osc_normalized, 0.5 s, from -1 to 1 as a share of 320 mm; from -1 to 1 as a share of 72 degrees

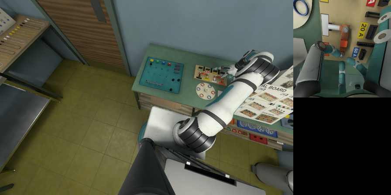R 678 -342 46, 0 0 -100, 68 -74 0, 22, tips 0 -19 132, 112 -36 129, 11 15 132, -11 16 132, -111 -36 131. Base. Camera -3 200 818, 35 10 -93, 28 -96 0

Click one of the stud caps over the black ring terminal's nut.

[-0.001, 0.000, 0.053, 0.000, 0.000, 0.000, 0.71, 0.000, 0.000, 0.000, 0.000, 0.000, 0.000, 0.000, 0.000, 0.000, 0.000, 0.000, 0.000, 0.001, 0.002, 0.004, 0.000, 0.000, 0.000]
